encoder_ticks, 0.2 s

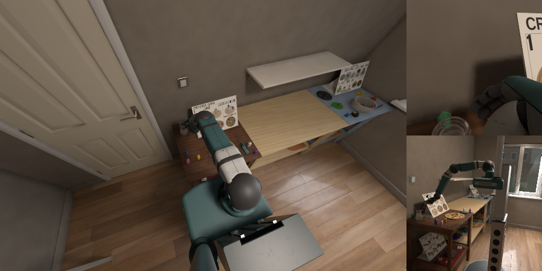R joints -2 90 63 -24 53, 768 57 884, 38 49 -78, 79 -61 0, 67, tips 15 6 125, 21 88 126, 4 87 125. Torso joints 890. Base. Head -19 56. Camera 8 150 1830, 53 -18 -83, -32 -95 0
2029,3069,2770,1770,2647,67,15,6,125,21,88,126,4,87,125,890,0,0,2048,1834,2685

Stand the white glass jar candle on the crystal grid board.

2018,3136,2676,1782,2667,60,15,13,125,21,84,126,4,84,125,891,0,0,2048,1834,2685
